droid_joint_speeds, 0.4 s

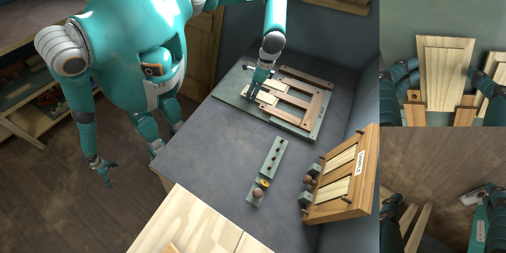R joints -9 7 41 29 -105 30 -73, -34 -403 357, 23 4 -97, -78 61 -16, 126, tips 0 -75 146, 12 74 147, -12 74 147. L joints 68 81 -66 123 83 -77 -21, 380 286 878, 2 -1 -100, -19 98 -1, 72, tips 0 46 145, 12 -43 146, -12 -43 146. Torso joints 470. Base. Camera 577 -313 1461, -40 39 -83, 71 70 -1

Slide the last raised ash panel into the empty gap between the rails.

[0.00, 0.00, 0.00, 0.00, 0.00, 0.00, 0.00, 0.00, 0.000, 0.000, 0.000, 0.000, 0.000, 0.000, 0.000, 0.000, 0.000, 0.01, -0.03, 0.00, -0.09, 0.02, -0.01, -0.06, 0.55, 0.000, 0.000, 0.000, 0.000, 0.000, 0.000, 0.000, 0.000, 0.000, 0.000, 0.000, 0.000, 0.000]
